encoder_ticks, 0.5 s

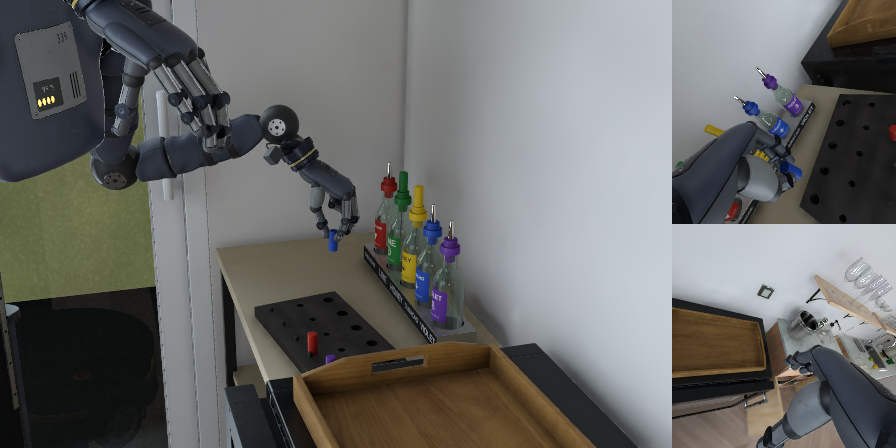R joints -7 133 23 126 101 -51 57, 456 -255 565, 0 0 -100, 100 0 0, 96, tips 15 -12 123, 21 106 124, 4 106 125, -13 107 122, -28 104 102. L joints -20 18 33 118 34 -71 -12, 361 445 179, -1 1 -100, -99 -13 1, 7, tips 15 -36 124, 24 -58 126, 5 -58 125, -10 -43 56, -22 -42 50. Torso joints 898. Base. Camera 939 -1048 819, -33 87 -36, 93 36 0
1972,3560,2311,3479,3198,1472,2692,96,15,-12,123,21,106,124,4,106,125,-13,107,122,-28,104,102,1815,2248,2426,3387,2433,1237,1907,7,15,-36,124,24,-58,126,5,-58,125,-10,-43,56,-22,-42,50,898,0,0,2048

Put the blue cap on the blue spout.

1972,3559,2311,3479,3199,1472,2692,96,15,-12,123,21,106,124,4,106,125,-13,107,122,-28,104,102,2063,2324,2352,3297,2294,1098,2086,0,18,-57,116,22,-47,121,5,-48,121,-10,-42,56,-21,-41,51,898,0,0,2048
